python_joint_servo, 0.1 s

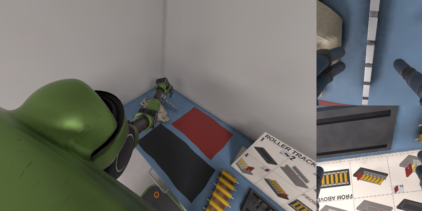R joints 13 -21 137 -34 -84 -93, 408 -341 942, 50 0 -87, 8 100 4, 126, tips 0 -75 146, 12 74 147, -12 74 147. L joints 28 40 52 23 -59 142, 695 508 874, 0 0 -100, 100 -6 0, 67, tips 0 43 146, 12 -41 147, -12 -41 147. Torso joints 642. Base. Head 43 49. Camera 91 55 1645, 48 45 -75, 68 -73 0
right.servo_j([0.227, -0.362, 2.396, -0.586, -1.461, -1.625])
right.gripper.move(0.126)
right.move_thumb(0.000, -0.075, 0.146)
right.move_index(0.012, 0.074, 0.147)
right.move_middle(-0.012, 0.074, 0.147)
left.servo_j([0.491, 0.700, 0.914, 0.402, -1.027, 2.485])
left.gripper.move(0.067)
left.move_thumb(0.000, 0.043, 0.146)
left.move_index(0.012, -0.041, 0.147)
left.move_middle(-0.012, -0.041, 0.147)
torso.move(0.642)
base.move(0.000, 0.000, 0.000)
head.move(0.750, 0.850)

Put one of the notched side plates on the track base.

left.servo_j([0.493, 0.708, 0.883, 0.409, -1.006, 2.472])
left.gripper.move(0.058)
left.move_thumb(0.000, 0.039, 0.146)
left.move_index(0.012, -0.036, 0.147)
left.move_middle(-0.012, -0.036, 0.147)
